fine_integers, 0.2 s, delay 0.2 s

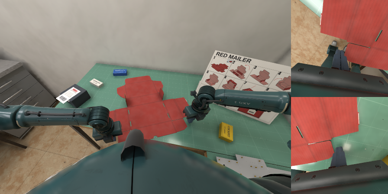R 374 -277 25, -1 0 -100, 17 -98 0, 0. L 308 136 25, 0 0 -100, 17 -99 0, 0. Base. Head -5 49. Camera 107 -6 551, 66 -5 -75, -8 -100 0
37437,-27669,2485,-31270,-2757,172,0,30770,13602,2477,31281,2708,49,0,0,0,0,-815,8500

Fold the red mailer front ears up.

37222,-26596,1008,-31274,-2761,132,100,30890,12592,973,31276,2707,61,500,20,9,-3,-804,8499
